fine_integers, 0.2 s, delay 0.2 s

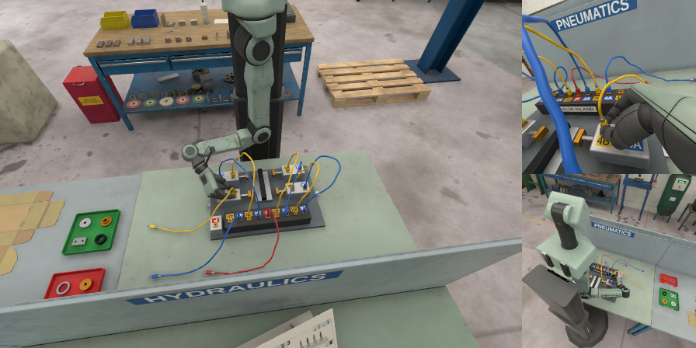R 347 -103 88, -5 72 -69, 100 8 1, 0, tips 24 48 147, 22 75 151, 8 54 76, -14 51 67. Base. Camera 973 75 1033, -62 -4 -79, -5 100 -1
34703,-10307,8758,-16630,-18050,-7241,0,2380,4756,14667,2224,7518,15079,811,5385,7584,-1354,5149,6735,0,0,0

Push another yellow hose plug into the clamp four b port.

34737,-11904,10327,-16800,-18055,-7282,72,2293,4480,14676,2112,7779,15012,807,5342,7631,-1351,5076,6770,6,0,-1
